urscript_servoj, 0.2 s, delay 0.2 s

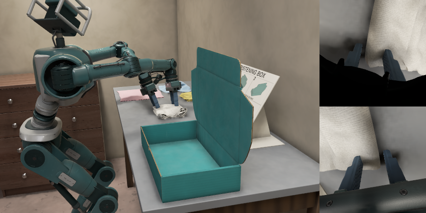R joints 91 -22 -114 25 -78 88 40, 567 58 24, 6 -21 -98, -9 97 -21, 37. L joints 97 31 -107 111 74 -62 93, 463 48 26, 31 -20 -93, 9 -97 23, 37. Torso joints 270. Base. Camera 187 -1486 497, 18 94 -29, 98 -20 -4
servoj([1.5953, -0.3877, -1.9839, 0.4277, -1.3649, 1.5276, 0.7029]) # right
rq_move(169) # right
servoj([1.6960, 0.5368, -1.8634, 1.9354, 1.2872, -1.0741, 1.6156]) # left
rq_move(170) # left
set_torso([0.270])
set_base([0.000, 0.000, 0.0000])

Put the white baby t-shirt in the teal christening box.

servoj([1.5860, -0.3874, -1.9875, 0.4239, -1.3687, 1.5209, 0.7015]) # right
servoj([1.6872, 0.5330, -1.8665, 1.9275, 1.2794, -1.0688, 1.6146]) # left
